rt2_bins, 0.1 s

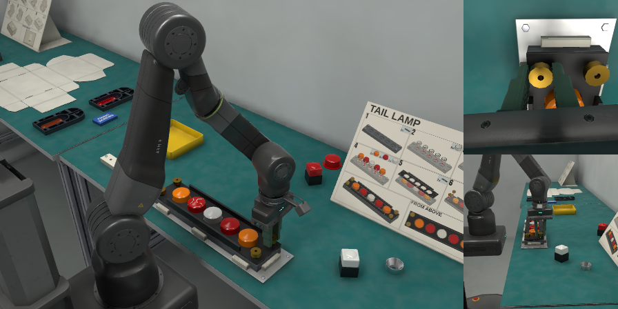R 368 -186 57, 0 0 -100, -100 -7 0, 24. Base. Camera -335 -735 902, 60 58 -55, 69 -73 -2

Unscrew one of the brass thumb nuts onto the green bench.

0 128 128 128 128 128 170 255 128 128 128
